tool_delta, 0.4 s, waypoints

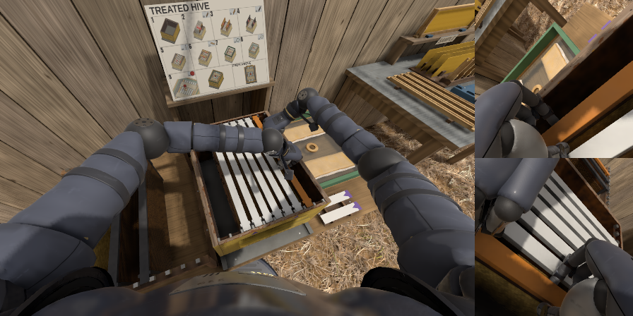R 139 555 493, -5 99 14, -95 0 -31, 12, tips 15 27 124, 15 64 126, 7 45 62, -10 43 56, -22 42 51. L 185 556 360, -5 99 13, -95 -1 -32, 11, tips 15 -31 124, 16 -69 125, 7 -45 62, -10 -43 56, -22 -42 51. Base. Head 0 54. Camera 807, 0 81 58, 100 0 0

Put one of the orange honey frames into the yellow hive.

R501502498501500501506t500498500i500509500m499499506r500497505l501497506 L500503500501500501503t500504500i500502500m500501501r500500500l501501501 B500500500 E499499
